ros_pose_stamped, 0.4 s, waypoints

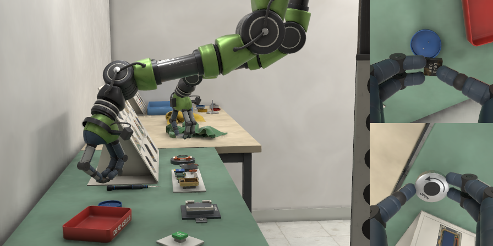R 530 -220 61, -1 0 -100, -86 51 1, 39, tips 0 -29 145, 12 27 146, -12 27 147. L 477 452 67, 0 0 -100, 28 96 0, 12, tips 0 15 129, 12 -14 130, -12 -14 131. Base. Camera -63 1387 356, 34 -93 -15, -94 -34 -2
right_pose: {position: {x: 0.5303, y: -0.2197, z: 0.0607}, orientation: {x: 0.496, y: -0.869, z: -0.005, w: 0.005}}
right_gripper: {position: 0.0386}
right_thumb: {thumb_x: 0.0000, thumb_y: -0.0287, thumb_z: 0.1452}
right_index: {index_x: 0.0115, index_y: 0.0268, index_z: 0.1461}
right_middle: {middle_x: -0.0115, middle_y: 0.0272, middle_z: 0.1466}
left_pose: {position: {x: 0.4765, y: 0.4516, z: 0.0675}, orientation: {x: -0.140, y: -0.990, z: -0.001, w: 0.002}}
left_gripper: {position: 0.0122}
left_thumb: {thumb_x: 0.0000, thumb_y: 0.0148, thumb_z: 0.1289}
left_index: {index_x: 0.0115, index_y: -0.0145, index_z: 0.1305}
left_middle: {middle_x: -0.0115, middle_y: -0.0145, middle_z: 0.1306}
base: {forward: 0.0000, left: 0.0000, turn_left: 0.000}

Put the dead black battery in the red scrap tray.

right_pose: {position: {x: 0.5313, y: -0.2228, z: 0.0594}, orientation: {x: 0.496, y: -0.869, z: -0.007, w: 0.005}}
right_gripper: {position: 0.0241}
right_thumb: {thumb_x: 0.0000, thumb_y: -0.0213, thumb_z: 0.1439}
right_index: {index_x: 0.0115, index_y: 0.0209, index_z: 0.1453}
right_middle: {middle_x: -0.0115, middle_y: 0.0209, middle_z: 0.1454}
left_pose: {position: {x: 0.4775, y: 0.4485, z: 0.0685}, orientation: {x: -0.140, y: -0.990, z: -0.002, w: 0.003}}
left_gripper: {position: 0.0000}
left_thumb: {thumb_x: 0.0000, thumb_y: 0.0099, thumb_z: 0.1265}
left_index: {index_x: 0.0115, index_y: -0.0113, index_z: 0.1289}
left_middle: {middle_x: -0.0115, middle_y: -0.0112, middle_z: 0.1290}
base: {forward: -0.0095, left: 0.0239, turn_left: 0.000}
